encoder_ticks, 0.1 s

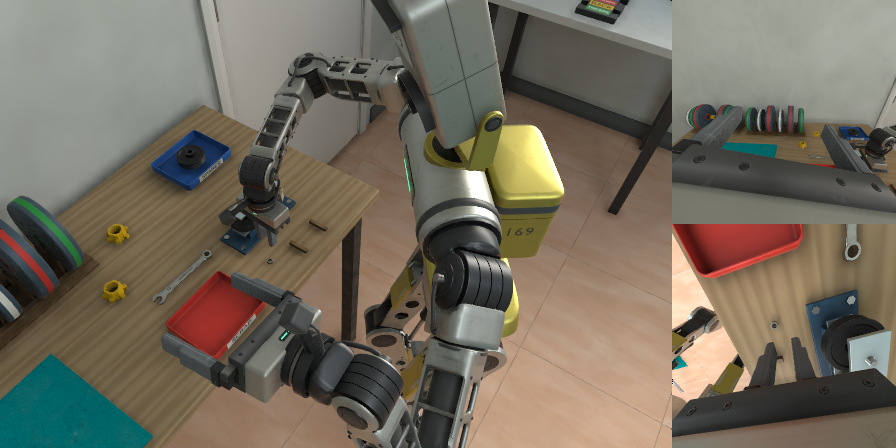R joints 68 41 -88 111 -110 84 21, 383 -139 69, 0 0 -100, 76 -65 0, 22. L joints 23 50 38 131 -91 76 -12, 393 307 500, 84 -53 -7, -53 -81 -24, 110. Torso joints 447. Base. Camera 257 646 1069, -2 -63 -77, -100 4 0
2823,2513,1046,3310,797,3008,2287,22,2312,2620,2479,3534,1018,2907,1914,110,447,0,0,2048

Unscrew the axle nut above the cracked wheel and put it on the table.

2820,2565,1096,3339,820,3043,2534,22,2312,2620,2479,3534,1017,2907,1915,110,447,0,0,2048
